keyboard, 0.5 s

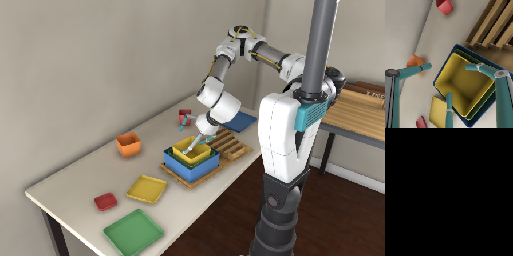R -11 716 1055, -43 78 46, 53 63 -57, 91, tips 0 -54 200, 44 26 200, -44 26 200. Base. Camera 844, 0 53 85, 100 -1 0

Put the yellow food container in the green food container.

> f18 z63 index 1 0 0 middle -1 -1 0
